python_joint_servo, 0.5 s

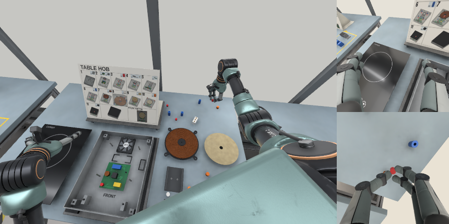R joints 33 35 66 29 -102 -14, 545 -510 935, 1 0 -100, 100 0 1, 3, tips 0 -11 145, 12 12 148, -12 5 146. L joints -6 15 139 0 -80 91, 509 294 1067, 80 13 -59, -2 -97 -24, 126, tips 0 75 145, 12 -74 147, -12 -74 147. Torso joints 782. Base. Head -22 52. Camera 124 -29 1537, 57 -23 -79, -37 -93 0
right.servo_j([0.580, 0.606, 1.148, 0.510, -1.781, -0.246])
right.gripper.move(0.003)
right.move_thumb(0.000, -0.011, 0.145)
right.move_index(0.012, 0.012, 0.148)
right.move_middle(-0.012, 0.005, 0.146)
left.servo_j([-0.102, 0.255, 2.421, 0.002, -1.395, 1.582])
left.gripper.move(0.126)
left.move_thumb(0.000, 0.075, 0.145)
left.move_index(0.012, -0.074, 0.147)
left.move_middle(-0.012, -0.074, 0.147)
torso.move(0.782)
base.move(0.000, 0.000, 0.000)
head.move(-0.384, 0.908)

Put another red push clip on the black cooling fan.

right.servo_j([0.261, 0.795, 1.619, 0.806, -1.863, 0.034])
right.gripper.move(0.000)
right.move_thumb(0.000, -0.006, 0.144)
right.move_index(0.012, 0.006, 0.146)
right.move_middle(-0.012, 0.005, 0.145)
left.servo_j([-0.100, 0.253, 2.417, 0.001, -1.394, 1.580])
